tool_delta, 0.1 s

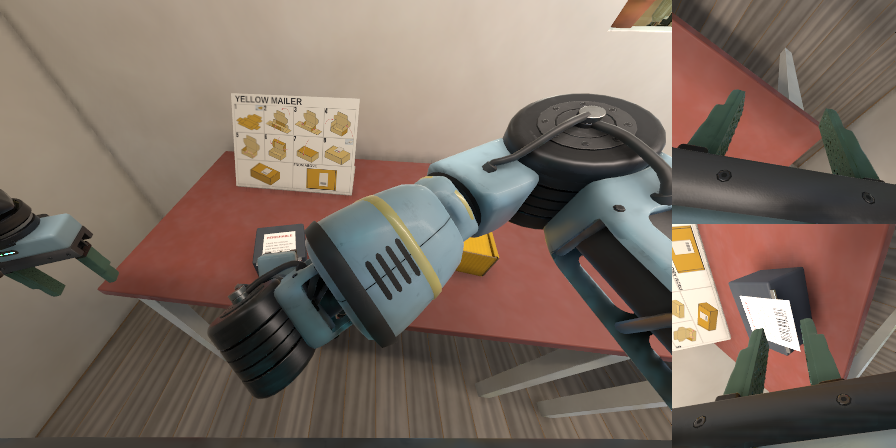R -82 356 214, -10 71 70, 11 71 -70, 30. L -428 339 194, 0 100 0, -94 -1 -34, 68. Base. Head 0 46. Camera 494, 0 72 70, 100 0 0

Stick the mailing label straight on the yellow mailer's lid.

R502500501500500500500 L500498500500500500500 B501499499 E499500
